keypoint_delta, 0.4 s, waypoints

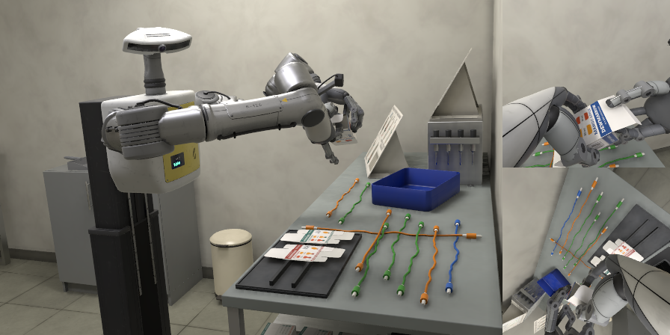R 197 183 1338, 41 2 91, 8 99 -6, 62, tips 15 28 134, 25 64 135, 5 150 123, -11 64 131. L 212 209 1394, 0 87 -50, -96 13 24, 63, tips 12 -11 134, 26 -89 136, 7 -90 135, -11 -46 60. Base. Camera 563, -1 21 98, 100 7 0

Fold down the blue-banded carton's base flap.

R499510498498492495500483503t500500500i500500500m500500500r500500500 L500499501514499496485503504t496482498i499508499m500510498r500501501 B500500500
